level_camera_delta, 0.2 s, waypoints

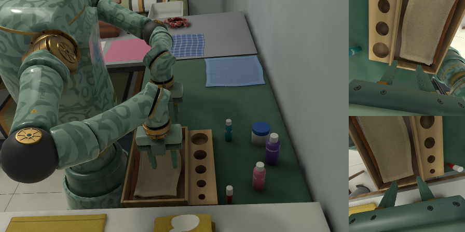R -92 631 579, 0 100 0, 100 0 -4, 45. L -87 634 777, 0 100 0, -100 0 5, 45. Base. Camera 1537, -7 63 78, 99 10 0

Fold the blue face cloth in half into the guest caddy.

R500500501500500501500 L500500501500500501500 B509520500
